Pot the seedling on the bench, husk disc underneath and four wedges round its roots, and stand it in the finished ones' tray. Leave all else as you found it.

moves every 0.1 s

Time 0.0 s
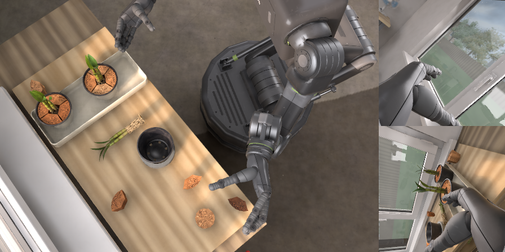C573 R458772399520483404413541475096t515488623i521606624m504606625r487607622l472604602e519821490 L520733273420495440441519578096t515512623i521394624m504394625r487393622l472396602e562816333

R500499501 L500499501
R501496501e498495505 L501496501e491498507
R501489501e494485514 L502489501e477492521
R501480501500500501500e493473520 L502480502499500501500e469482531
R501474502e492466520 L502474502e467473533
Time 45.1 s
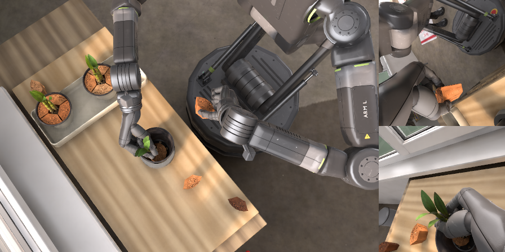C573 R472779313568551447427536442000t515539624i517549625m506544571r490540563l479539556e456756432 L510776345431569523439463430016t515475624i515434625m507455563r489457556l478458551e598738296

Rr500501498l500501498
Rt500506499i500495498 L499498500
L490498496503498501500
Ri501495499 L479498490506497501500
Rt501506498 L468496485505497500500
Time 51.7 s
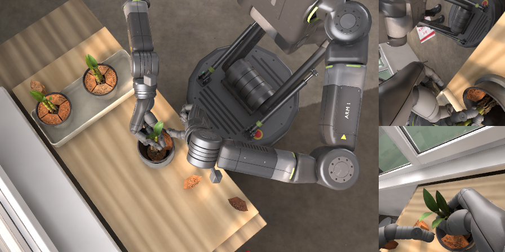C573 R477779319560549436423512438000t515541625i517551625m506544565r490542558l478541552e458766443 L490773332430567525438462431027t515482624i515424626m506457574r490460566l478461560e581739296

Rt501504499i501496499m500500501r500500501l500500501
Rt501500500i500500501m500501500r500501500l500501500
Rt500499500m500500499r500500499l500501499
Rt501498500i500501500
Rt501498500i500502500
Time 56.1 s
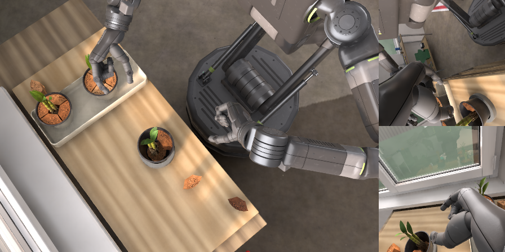C573 R450746353532560427409497459032t515514625i515579625m506543574r490540566l479539560e445747471 L517759325430572500476476406032t515486624i515421626m506457574r490460566l478461560e616727298

R450491525502507505500 L526487495507483496500
R448499522502505503500e499485524 L524489495508483496500
R447505520502504502500 L522491495508483496500
R446510519502504502500 L520493495509483496500
R447514518502503501500 L518493495509484496500
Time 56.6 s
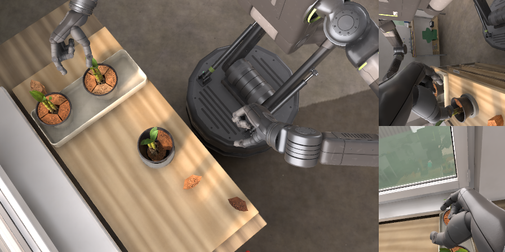C573 R422746364521565427406493467032t515514625i515579625m506543574r490540566l479539560e445740483 L529754322438577490505491401032t515486624i515421626m506457574r490460566l478461560e634717305

R449519516502502500500 L515495495510484496500
R449523515502501499500 L514496495510484496500
R452528514502500498500 L513497495510484497500
R454532513502499497500 L512498495510484497500
R458538511502497496500 L510500496511485496500
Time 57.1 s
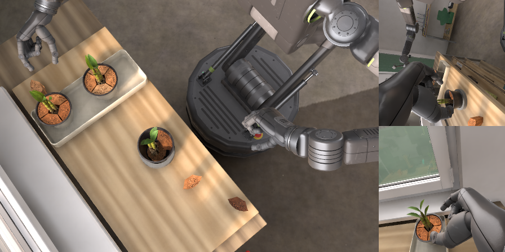C573 R396759372523567429406497467032t515514625i515579625m506543574r490540566l479539560e445741483 L537752319446583487534508406032t515486624i515421626m506457574r490460566l478461560e644708313

R462542509501496495500 L508501496511485496500
R467546507501494493500 L507502495511484497500
R471547506501494493500 L506502495511484497500
R479538504501495494500 L505503496512485497500
R487527503501496496500 L504504497512485497500e506497507
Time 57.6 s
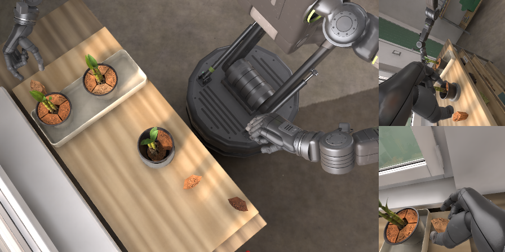C573 R381782375537564433410509458032t515514625i515579625m506543574r490540566l479539560e445748468 L541754317455589492559523423032t515486624i515421626m506457574r490460566l478461560e648704318

R494513502 L504505497511485497500
R498505501 L503506497511485497500
L502507497512486497500
R500499501 L501507497512486497500
L500507496512485497500
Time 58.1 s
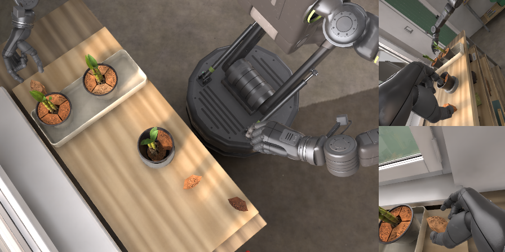C573 R379785375539564434411510456032t515514625i515579625m506543574r490540566l479539560e445748464 L542758315461592500578533447032t515486624i515421626m506457574r490460566l478461560e650702321

L499508496512485497500
L499508496512485498500
L499509495512485498500
L500509495512485498500
L500508494512486497500
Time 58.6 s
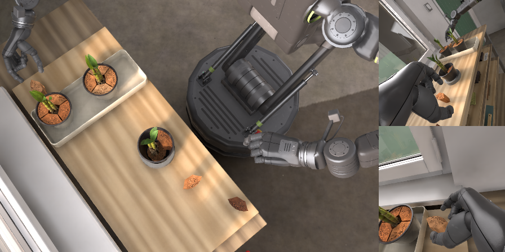C573 R379785375539564434410510457032t515514625i515579625m506543574r490540566l479539560e445748464 L542763313464593511590538479032t515486624i515421626m506457574r490460566l478461560e650701321

L500508493512486497500e500504499
L499509492512486498500e502507499
L499509491513485499500e501507499
L499509492512486498500e499504498
L499505495507491499500e498501498
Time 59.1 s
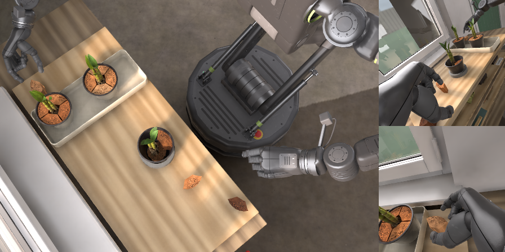C573 R379785375539564434410510457032t515514625i515579625m506543574r490540566l479539560e445748464 L542768309463590522593535511032t515486624i515421626m506457574r490460566l478461560e650703320

Le498499499
L500499500500500500500
hold
hold
hold
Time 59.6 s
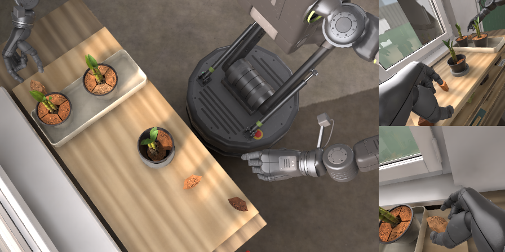C573 R379785375539564434410510457032t515514625i515579625m506543574r490540566l479539560e445748464 L541768309463590523593534514032t515486624i515421626m506457574r490460566l478461560e649703320

Le504507502
Le503511502
Le505513503
hold
Le503510502
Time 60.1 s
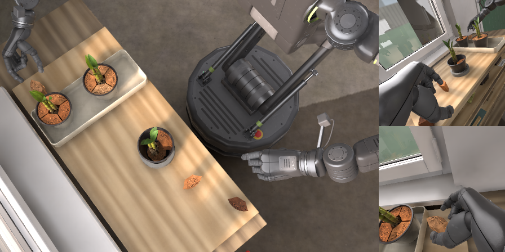C573 R379785375539564434410510457032t515514625i515579625m506543574r490540566l479539560e445748464 L542768309463590523593534514032t515486624i515421626m506457574r490460566l478461560e651707321

Le504513503
hold
Le502509502
hold
hold
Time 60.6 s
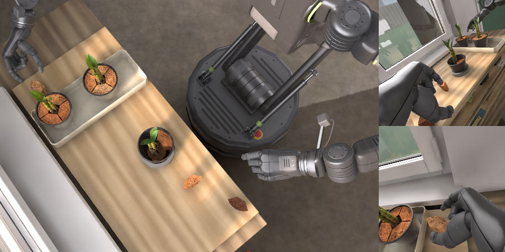C573 R379785375539564434410510457032t515514625i515579625m506543574r490540566l479539560e445748464 L541768309463590523593534514032t515486624i515421626m506457574r490460566l478461560e652712322

hold
L500503495505494499500
R500499501 L500507490511488498500
L500510488513485498500
L499510487513485498500
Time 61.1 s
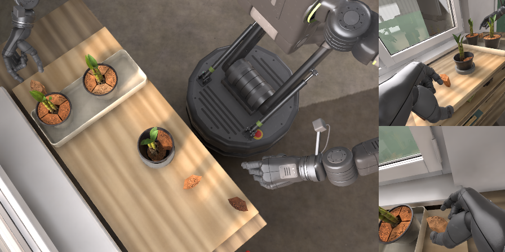C573 R379785375539564434410510457032t515514625i515579625m506543574r490540566l479539560e445748464 L541771305461587530590529534032t515486624i515421626m506457574r490460566l478461560e651712321

R500500501 L499510485513486499500
L498510484513486499500
L499511483513486499500
L499510482513486499500
L498510481513486499500
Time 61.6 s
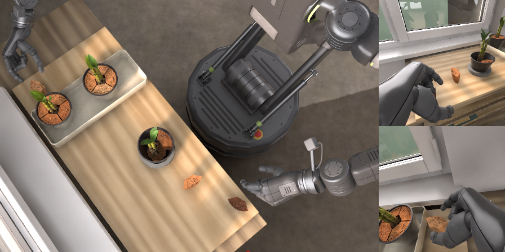C573 R379785376539564434410510457032t515514625i515579625m506543574r490540566l479539560e445748464 L540777296454579540578515561032t515486624i515421626m506457574r490460566l478461560e648712317

L498511479513486499500
L498511477513486500500
L498511475513486500500
L498511474513486500500
L498512473513486500500
